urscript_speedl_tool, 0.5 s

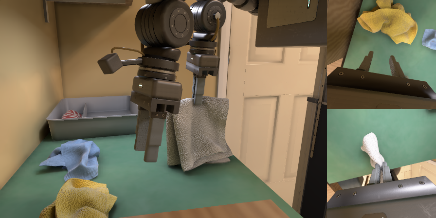R 90 125 627, -6 100 8, -18 -8 98, 8. L -31 163 381, -15 98 -12, -39 5 92, 46. Base. Camera 301, 0 24 97, 100 0 0

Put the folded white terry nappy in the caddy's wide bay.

speedl(in_tool([0.102, 0.124, -0.025, -0.26, 0.13, -0.09]), a=5) # right
rq_move(243) # right
speedl(in_tool([0.020, 0.034, 0.014, 0.05, 0.03, -0.18]), a=5) # left
rq_move(155) # left
set_base([0.000, 0.000, 0.000])
